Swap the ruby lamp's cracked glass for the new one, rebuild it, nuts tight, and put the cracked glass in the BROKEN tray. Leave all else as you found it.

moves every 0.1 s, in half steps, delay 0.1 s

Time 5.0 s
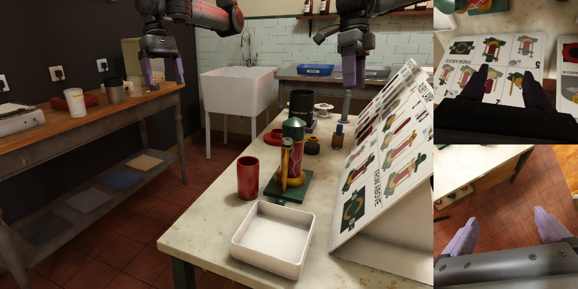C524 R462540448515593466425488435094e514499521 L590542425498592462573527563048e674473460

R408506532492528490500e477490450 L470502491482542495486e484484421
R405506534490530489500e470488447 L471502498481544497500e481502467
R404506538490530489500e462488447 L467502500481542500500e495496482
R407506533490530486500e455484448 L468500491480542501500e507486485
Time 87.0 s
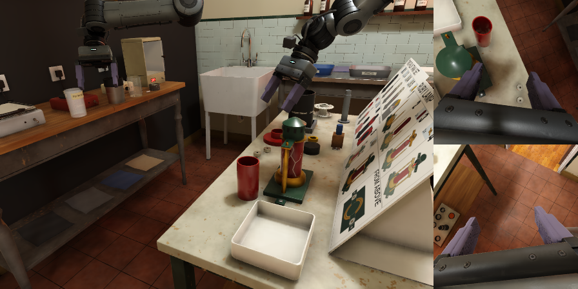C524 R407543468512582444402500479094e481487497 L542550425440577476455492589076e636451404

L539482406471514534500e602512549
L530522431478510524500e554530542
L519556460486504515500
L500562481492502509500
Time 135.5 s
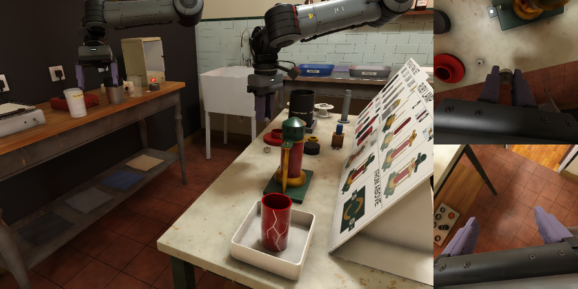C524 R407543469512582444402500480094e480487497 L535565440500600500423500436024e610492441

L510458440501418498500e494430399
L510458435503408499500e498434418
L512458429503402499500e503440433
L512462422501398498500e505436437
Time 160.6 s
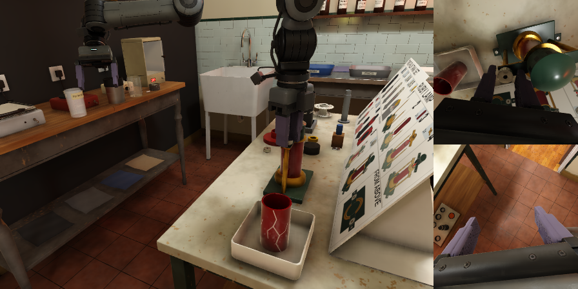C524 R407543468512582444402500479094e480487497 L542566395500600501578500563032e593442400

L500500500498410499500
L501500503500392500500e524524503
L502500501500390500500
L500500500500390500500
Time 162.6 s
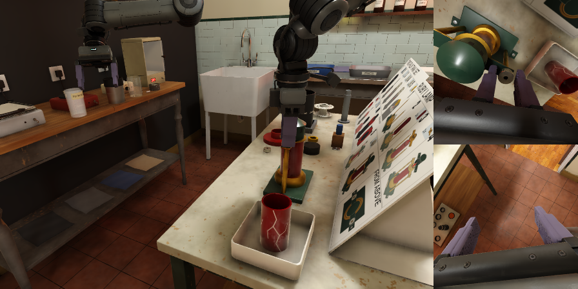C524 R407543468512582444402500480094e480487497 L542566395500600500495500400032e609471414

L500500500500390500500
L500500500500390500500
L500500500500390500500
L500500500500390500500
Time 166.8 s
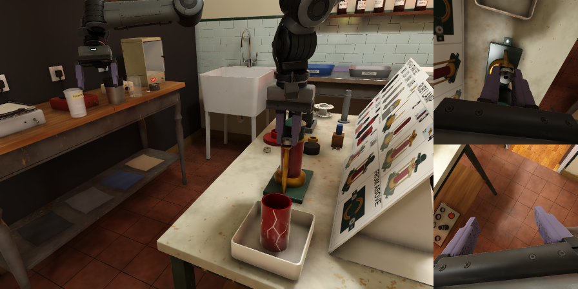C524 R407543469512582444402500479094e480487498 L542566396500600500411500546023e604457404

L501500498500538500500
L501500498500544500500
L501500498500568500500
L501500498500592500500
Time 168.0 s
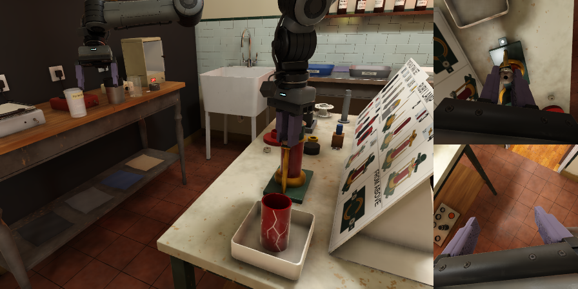C524 R407543468512582444402500479094e480487498 L542566395500600500451500587023e602454403

L502500501500586500511
L503500499500554500500
L500500500500520500500
hold
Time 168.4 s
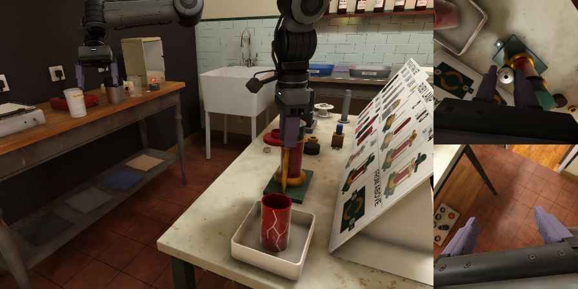C524 R407543468512582444402500479094e480487498 L542566395500600500497500600034e599450401

L500500500500502500500
hold
hold
hold
L500484500
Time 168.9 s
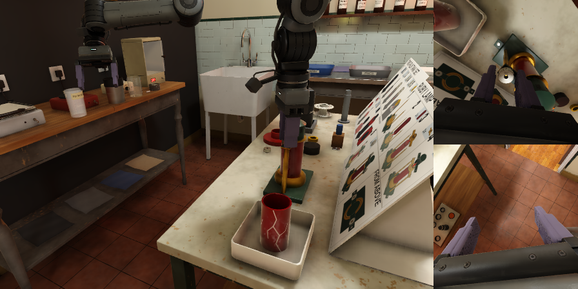C524 R407543468512582444402500479094e480487498 L542566395500600500498500600034e599450401

L499464502500498500500
L499442509500490500500
L499428523500476500500
L500440552500456500500
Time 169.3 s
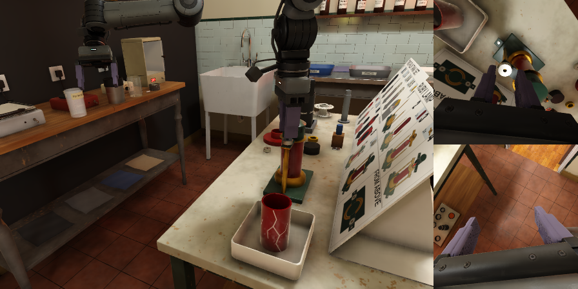C524 R407543468512582444402500479094e480487498 L542558396500600500495500600034e602446399

L502466582500436500503
L503498599501426498500e504526509
L500520600501424498504e493542519
L500532597500422500500e490556527
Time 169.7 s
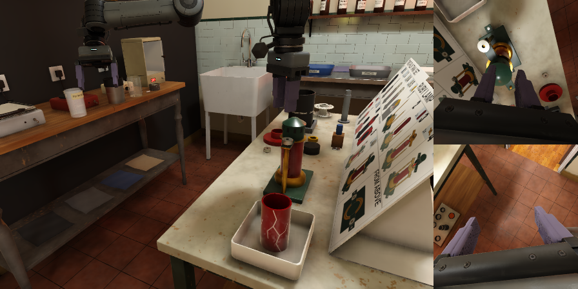C524 R407543468512582444402500479094e480488498 L542550412500600500452500588034e606447399

L501540595500422500500
L502546589500422500500
L501550588500422500500
L502556587500422500500
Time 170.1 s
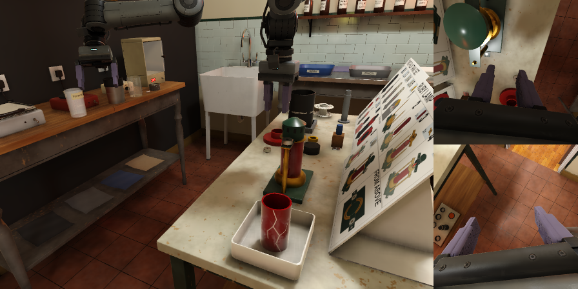C524 R407543468512582444402500479094e480487498 L542558433500600500411500546038e604460406

L502560582500424500500
L502568575500424500500
L500574567500424500500
L499584557500426500500
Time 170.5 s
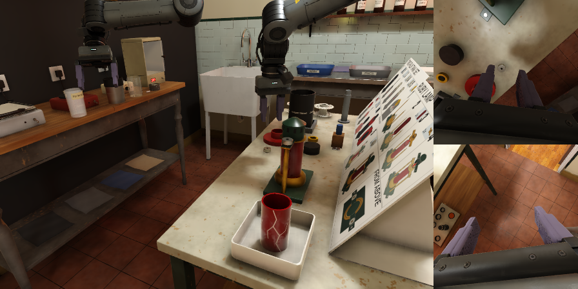C524 R407543468512582444402500480094e480487498 L543572451500600500401500488038e603475418

L501590546499436502500
L502580527499458502500
L501560510500480500500
L499532502
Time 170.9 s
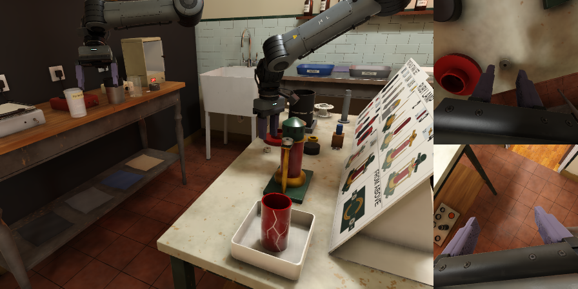C524 R407543469512582444402500480094e480487498 L543591462501600500417501444038e604486431

hold
hold
L501500498499500502500
hold
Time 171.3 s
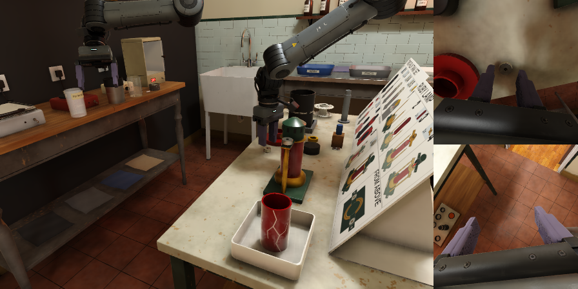C524 R407543468512582444402500479094e480487498 L543595462501600500419501442038e603487433

hold
L498514499
L500530500
L502530501
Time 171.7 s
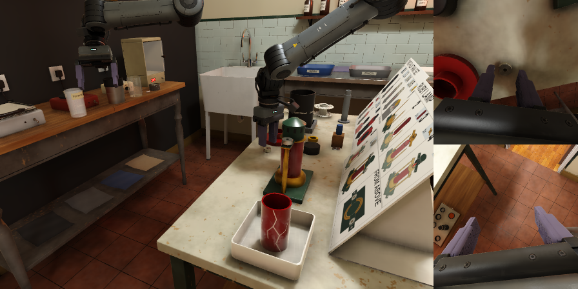C524 R407543468512582444402500479094e480487498 L543596462500600499419500442038e603487433

L500522500
L498514499
L500508500
hold
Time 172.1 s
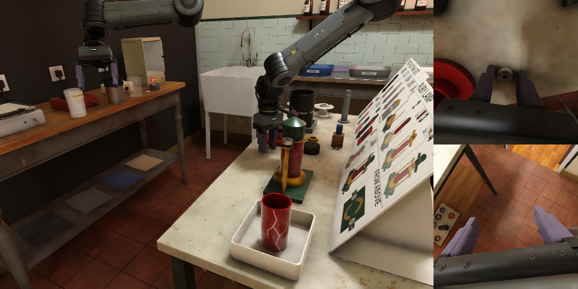C524 R407543468512582444402500480094e480487498 L543602462500600500419500442038e601488435

hold
L500500500500500500482
hold
hold
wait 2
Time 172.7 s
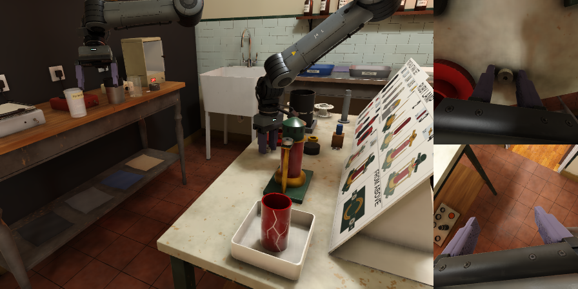C524 R407543468512582444402500479094e480487498 L543602462500600500419500442038e601488436

hold
hold
hold
L500488500500500500495e499494490
L500472500500498500500
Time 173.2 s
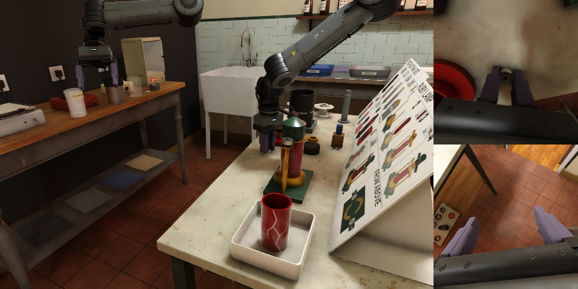C524 R407543468512582444402500479094e480487498 L543602462500600500419500442024e601488436

L499450497500484500500
L502430497501464498500
L505418489501440498500
L507416481500420500500
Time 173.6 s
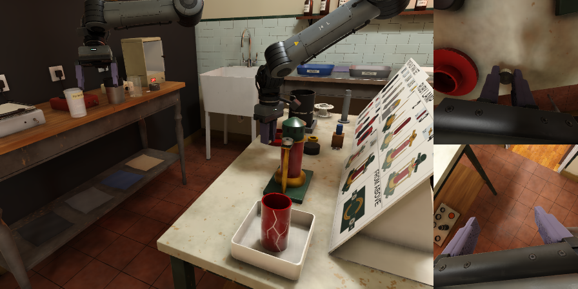C524 R407543468512582444402500479094e480487498 L543589461500600500432500427024e609487432

L512422470500412500500e550510515
L516428460500412500500e538508515
L518436445501410498500e532506513
L524446437501410498500e522490488
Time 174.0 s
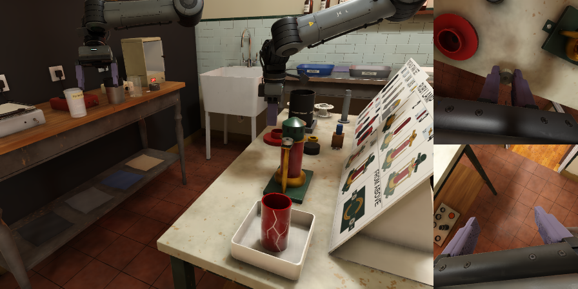C524 R407543468512582444402500479094e480487498 L546572454499600500491500400024e619489435

L526458429499410497500e517468451
L526468422498410499500e517452433
L527476420500412500500e521444430
L529482421503418499500e524442437
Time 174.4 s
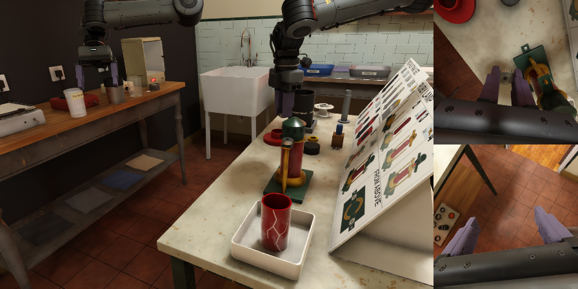C524 R407543468512582444402500479094e480487498 L551564440500600499550499413024e622483426

L524494432502440501500e520452454
L519506448500468500500e514468471
L510506473500486500500e507484485
L503502492
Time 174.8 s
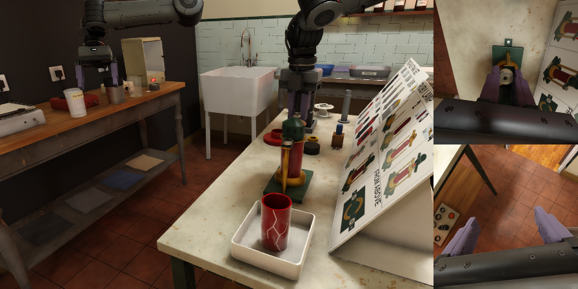C524 R407543468512582444402500479094e480487498 L556562424500600500584500445024e627472415

hold
hold
L502502501
L501506503
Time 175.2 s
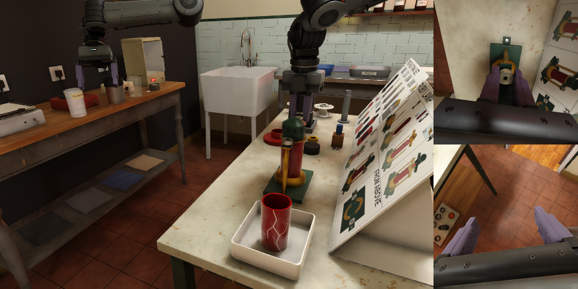C524 R407543468512582444402500479094e480487498 L556562424500600500584500446024e627472415

L501508503
L500508500
L500508500
L500506500
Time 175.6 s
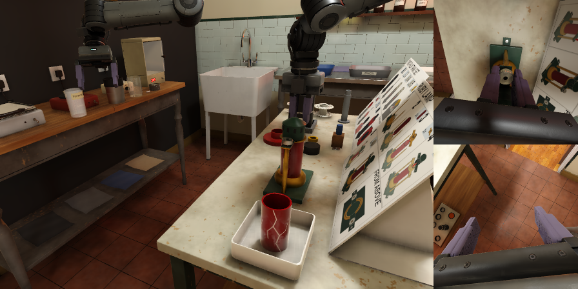C524 R407543468512582444402500480094e480487498 L557564424500600500584500446024e627472416

hold
hold
L500502500500548500500
L500502500500596500500
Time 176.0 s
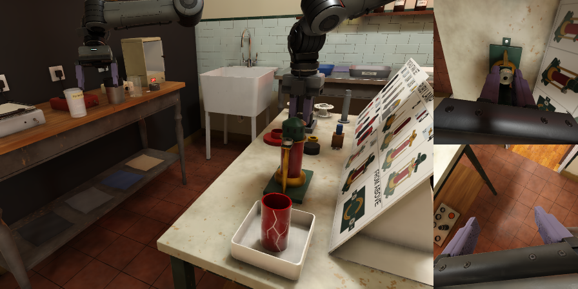C524 R407543468512582444402500479094e480487498 L557565424500600500575500434024e627472415

L499502502500612500500
L499502502500612500500e485474476
L499502502500612500500
L499502502500612500500
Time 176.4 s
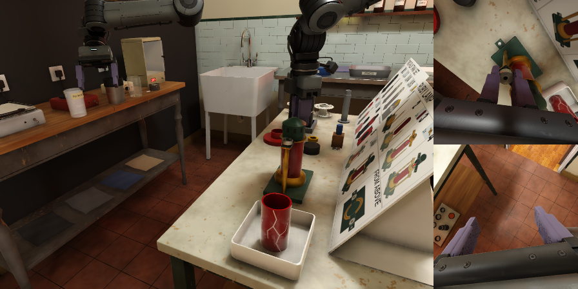C524 R407543468512582444402500479094e480487498 L557565424500600500498500400024e624466410

L498502503500612500500
L498502503500614500500e480474480
L498502503500614500500
L498502503500612500500
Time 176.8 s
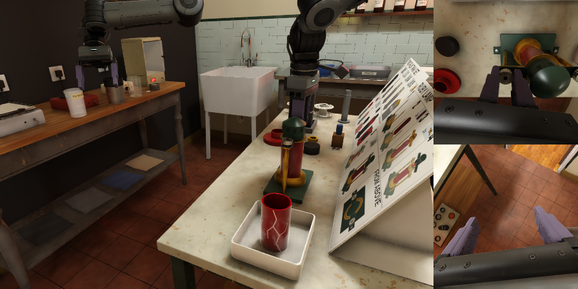C524 R407543468512582444402500479094e480487497 L557565423500600500430500429024e621462407

L500502504500612500500
L500502504500612500500e476472482
L500502504500614500500
L501502506501614498500
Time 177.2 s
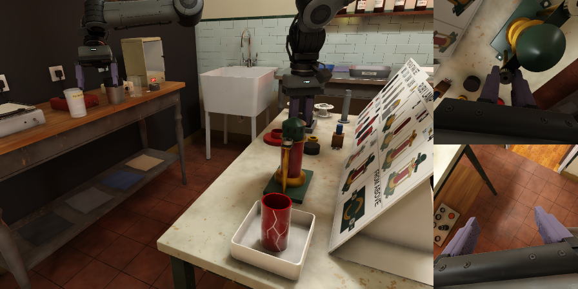C524 R407543468512582444402500479094e480487498 L557565423500600499400500507024e617456403

L501502506501612498500
L501502506500612500500e471468486
L501502506501614498500
L502502504501612498500
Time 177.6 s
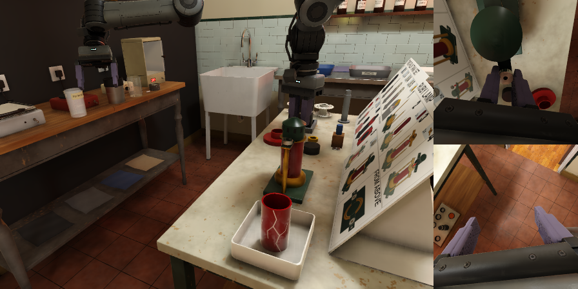C524 R407543468512582444402500480094e480487498 L556565424500600500451500587024e609448399

L502502504501612498500e480482494
L502502504501612498500e494496498
L503502502500612500500e498498499
L503502502500614500500e497500501
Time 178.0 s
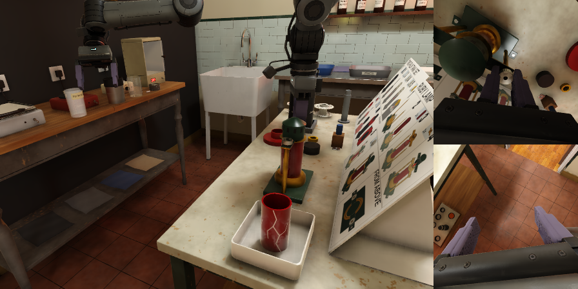C524 R407543468512582444402500479094e480488498 L556565424500600500534500594024e606445398

L503502502501614498500e502502501
L502502501501604498510e496498500
L502502501500564500508
hold
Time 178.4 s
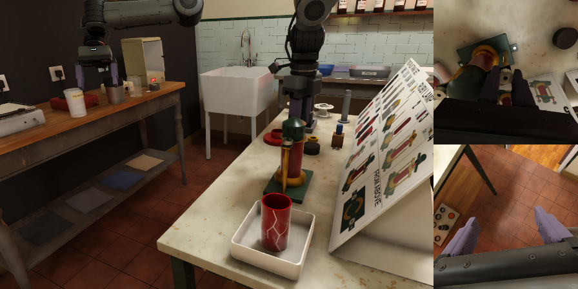C524 R407543468512582444402500479094e480488498 L556565424500600500586500551024e606445398

hold
hold
L499498497498500499500
L498498499500492500500
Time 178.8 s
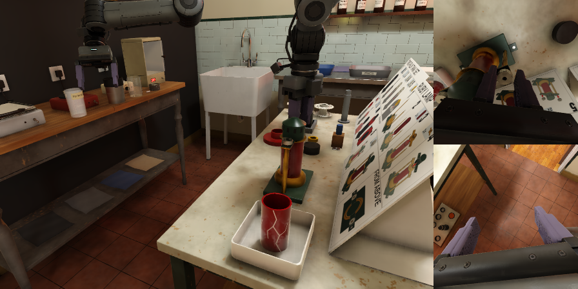C524 R407543468512582444402500479094e480488498 L557565424500600500588500548032e606445398

L500500500500454500500
L501500498500412500500
L500500500500394500500
L500500500500392500500
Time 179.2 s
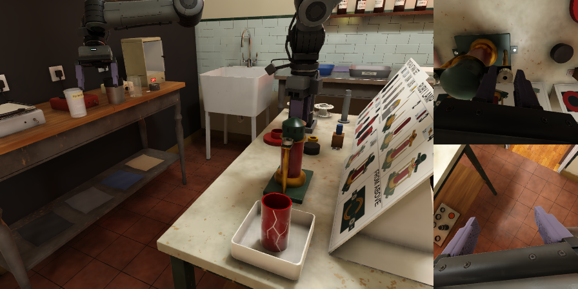C524 R407543468512582444402500479094e480488498 L557565424500600500558500582032e609448399

L500500500500392500500
L500500500500390500500
L500500500500390500500
L500500500500392500500
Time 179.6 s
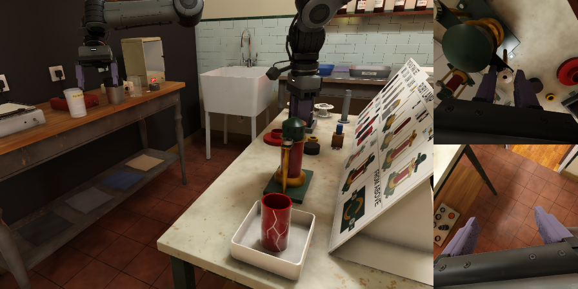C524 R407543468512582444402500479094e480488498 L557565424500600500467500594032e617456403

L498500499500392500500
L501500498498390499500e515522514
L500500500498392499500
L497500501500392500500
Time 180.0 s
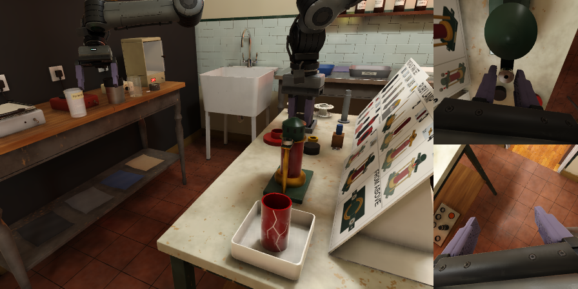C524 R407543468512582444402500479094e480488498 L557565424500600500412500548032e620460405

L500502500500392500500
L500500500500390500500
L500500500500390500500
L500500500500392500500
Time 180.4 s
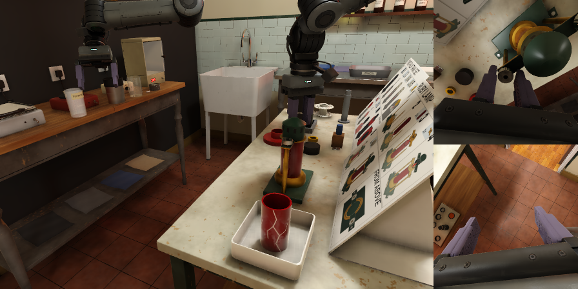C524 R407543468512582444402500479094e480488498 L556565424500600500406500466032e623466410

L500500500500392500500
L501500498500392500500e508518517
L501500498500392500500
L500500500500390500500
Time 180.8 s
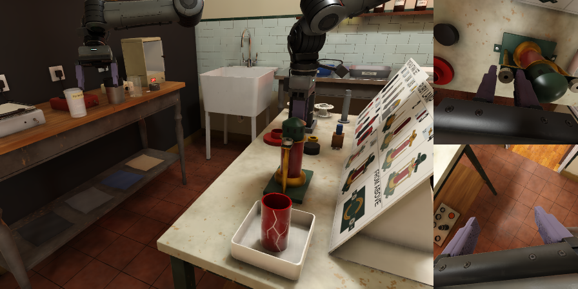C524 R407543468512582444402500480094e480488498 L557565424500600500462500407032e626471414

L499500502500390500500
L500500500500392500500
L500500500500392500500
L500500500500392500500
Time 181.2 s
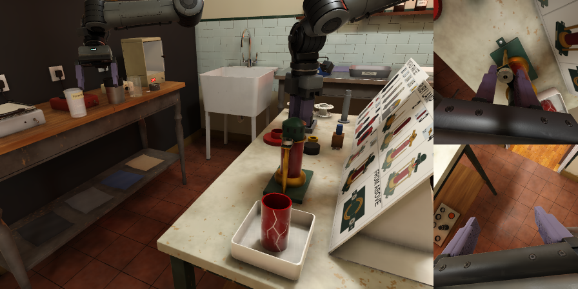C524 R407543468512582444402500479094e480488498 L557565424500600500553500415032e629477421

L497500501500390500500e500518522
L498500499500398500489
L501500498500438500500
L502500501500480500500
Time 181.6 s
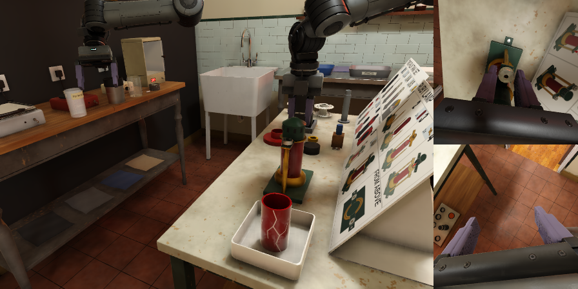C524 R407543468512582444402500479094e480488498 L557565424500600500595500469032e629481426

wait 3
L500500500500500500494
hold
hold
L500500500500546500500
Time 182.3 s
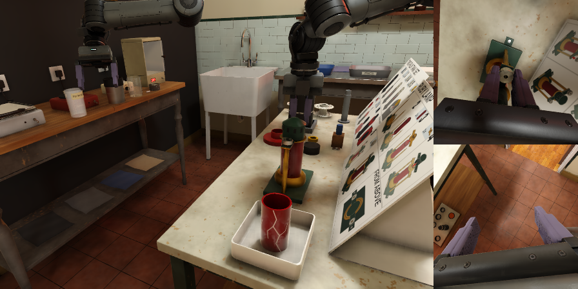C524 R407543468512582444402500479094e480488498 L557565424500600500595500470024e629481426

L500500500500594500500
L500500500500608500500
L500500500500608500500
L500500500500608500500
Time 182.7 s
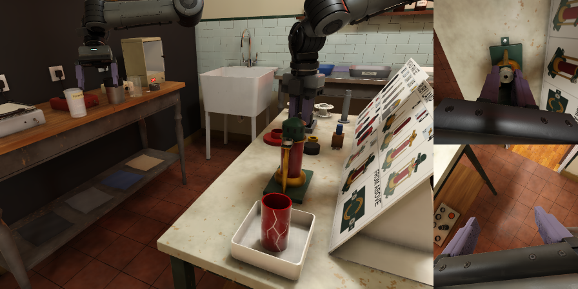C524 R407543468512582444402500479094e480488498 L556565424500600500556500417024e628477421

L500500500500610500500e489474472
L500500500498610499500
L500500500500608500500
L500500500500608500500
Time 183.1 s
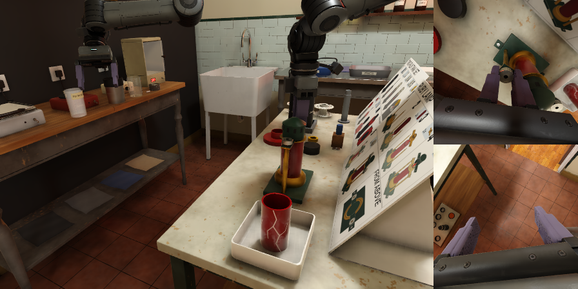C524 R407543468512582444402500479094e480487498 L556565424500600500486500401024e627473416

L500500500500610500500
L501500498500610500500
L501500498500608500500
L501500498498608499500e483474478
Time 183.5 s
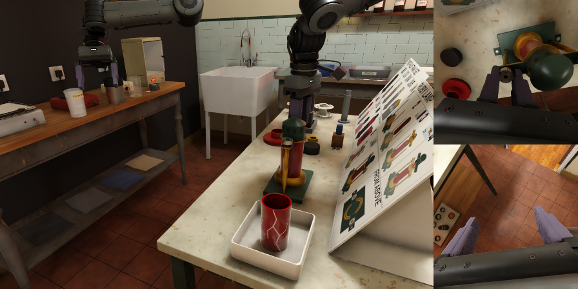C524 R407543468512582444402500479094e480487498 L556565424500600500411500454024e624467411

L498500499500610500500
L498500499500610500500
L498500499499608502500
L498500499500608500500
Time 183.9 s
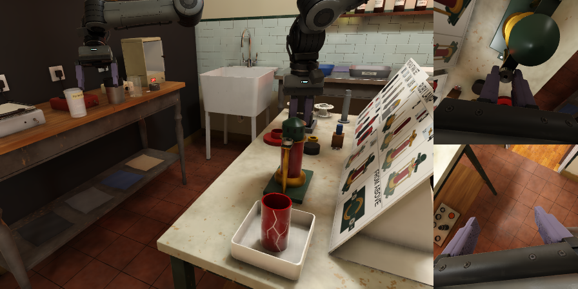C524 R407543468512582444402500479094e480487498 L557565424500600500403500526024e621463407

L498500499500610500500e477470480
L498500499499610502500
L498500499499608502500
L498500499500608500500
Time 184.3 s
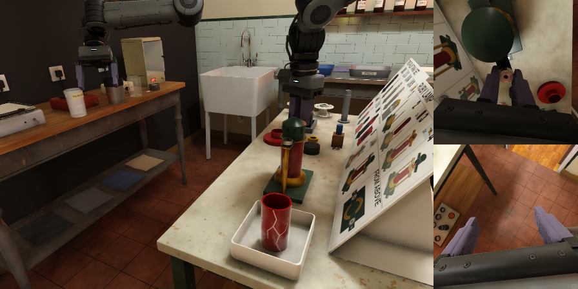C524 R407543468512582444402500480094e480487498 L557565424500600500455500589024e617457403

L498500499500610500500
L498500499500610500500
L498500499500608500500
L498500499500608500500e465466487
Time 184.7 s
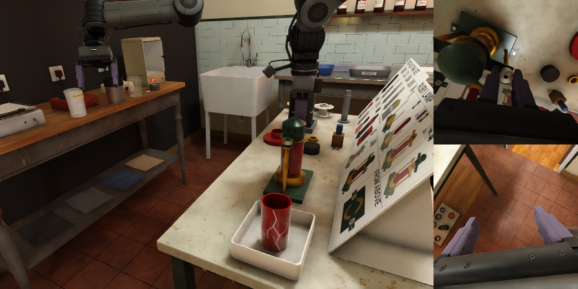C524 R407543468512582444402500479094e480487498 L557565424500600500546500589024e610449400

L498500499500602500510
L498500499500562500508
L500500500500520500500
hold
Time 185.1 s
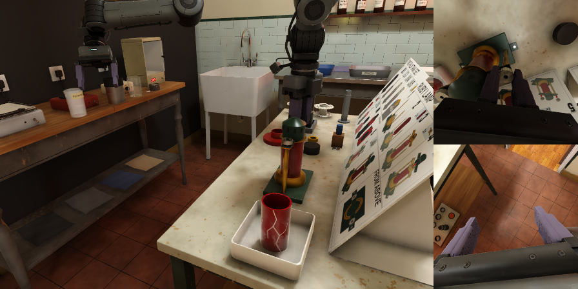C524 R407543468512582444402500479094e480487498 L557565424500600500587500549024e606445398

L500500500500492500500
L499500502500452500500
L500500500500412500500
L500500500500394500500
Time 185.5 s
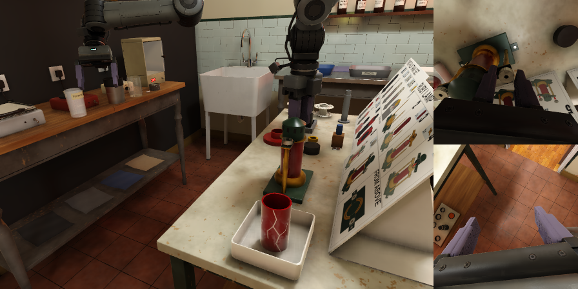C524 R407543468512582444402500479094e480487498 L556565424500600500573500568032e609448399

L500500500500390500500
L499502502500392500500
L500502500500392500500
L500500500500390500500
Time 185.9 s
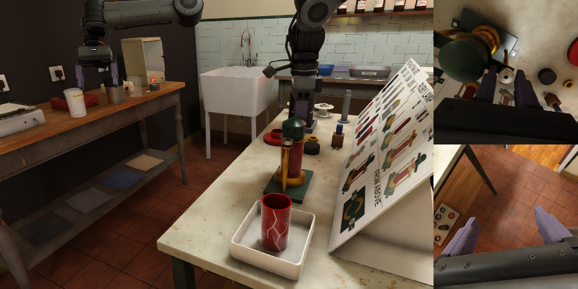C524 R407543468512582444402500479094e480487498 L556565424500600500499500600032e615455402

L501500498498390499500
L500500500500392500500
L500500500500392500500e517522514
L500500500500392500500
